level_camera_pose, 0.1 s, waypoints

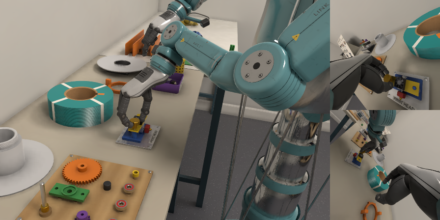R -18 288 925, -32 95 -2, -61 -23 -76, 23, tips 15 20 125, 16 73 126, 6 44 74. L -41 382 668, 0 100 0, 79 0 62, 25, tips 15 -26 124, 21 -67 125, 4 -67 125. Base. Camera 450, 4 46 88, 100 -9 0
R495572481468595498439477424023t500500500i500500500m500500500 L490596417500600500579500562025t500500500i500500500m500500500 B500500500

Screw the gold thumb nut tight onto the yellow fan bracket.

R495572481468595497438477425023t501500500 L490596417500600500580500560005t501494500i500504500m500504500
